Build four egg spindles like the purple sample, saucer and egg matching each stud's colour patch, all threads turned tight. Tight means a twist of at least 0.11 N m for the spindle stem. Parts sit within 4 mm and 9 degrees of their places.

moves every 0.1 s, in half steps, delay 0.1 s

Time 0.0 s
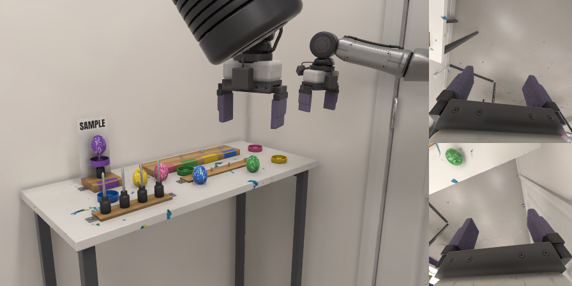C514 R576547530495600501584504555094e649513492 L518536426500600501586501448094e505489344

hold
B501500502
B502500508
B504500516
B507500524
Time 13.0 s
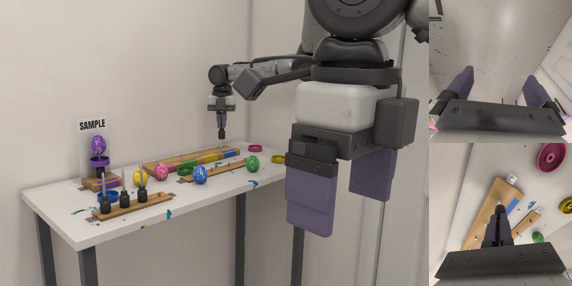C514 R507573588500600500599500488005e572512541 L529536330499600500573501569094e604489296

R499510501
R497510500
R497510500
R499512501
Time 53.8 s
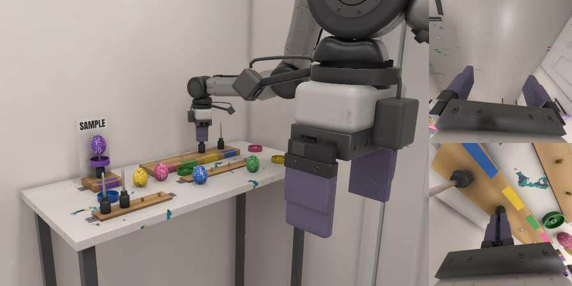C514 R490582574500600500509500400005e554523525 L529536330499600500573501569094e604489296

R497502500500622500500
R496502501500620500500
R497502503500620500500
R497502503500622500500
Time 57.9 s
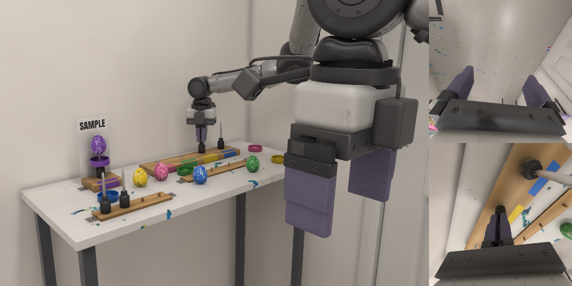C514 R489582574500600500597500474005e561513541 L529536330499600500573501569094e604489296

R499500499500620500500
R500500500500620500500
R500500500500618500500e470530446
R499500501500618500500
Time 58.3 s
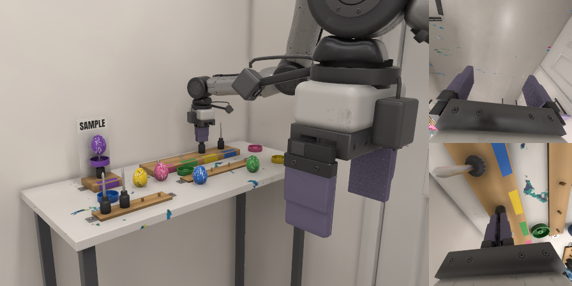C514 R490582574500600500530500405005e555522528 L529536330499600500573501569094e604489296

R497500500500620500500
R499500501500620500500
R499500501500620500500
R499500501500618500500
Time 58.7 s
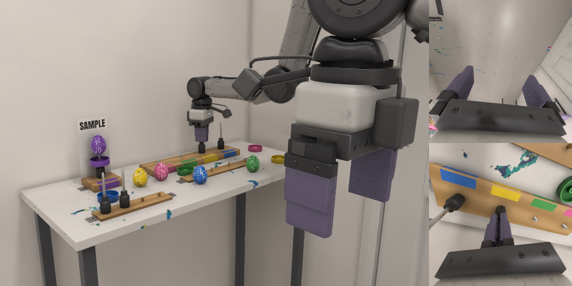C514 R490582574500600500444500417005e548526517 L529536330499600500573501569094e604489296

R499500501500618500500
R499500501500620500500
R499500501500620500500e443500455
R499500501500618500500
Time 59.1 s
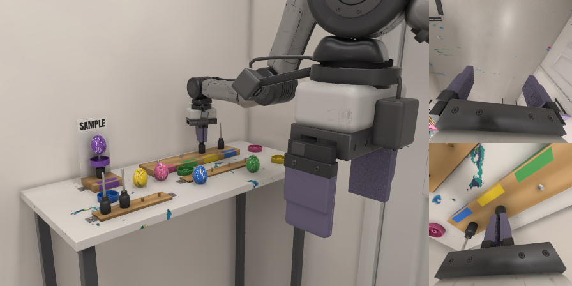C514 R489582574500600500400500491005e537527508 L529536330499600500573501569094e604489296

R499500501500618500500
R500500503500620500500
R499500501500612500510
R500500500500570500508
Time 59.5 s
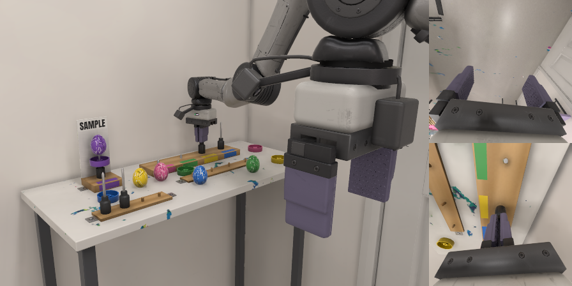C514 R489582574500600500429500570005e525525501 L529536330499600500573501569094e604489296

hold
hold
R499500501500492500500
R499500501500450500500
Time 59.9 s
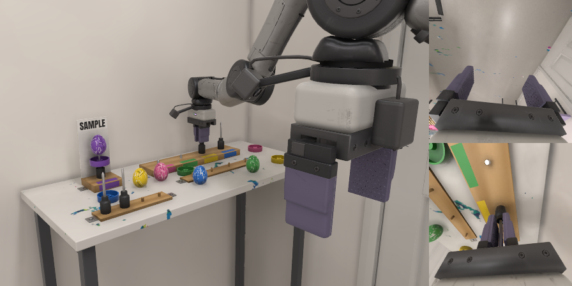C514 R489582574500600500435500576013e524524501 L529536330499600500573501569094e604489296

R501500501500406500500
R503500500500386500500
R500500500500382500500
R499500501499380501500
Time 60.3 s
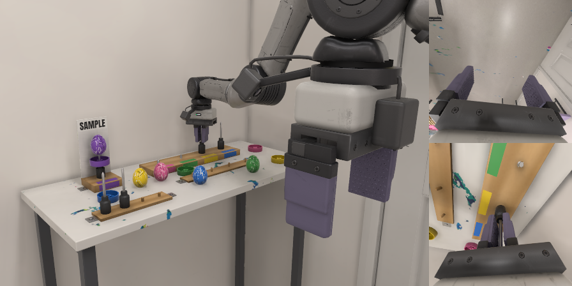C514 R489582574501600500402500520013e531527504 L529536330499600500573501569094e604489296

R501500501499380501500
R501500501500382500500
R500500500500382500500
R499500499499380501500
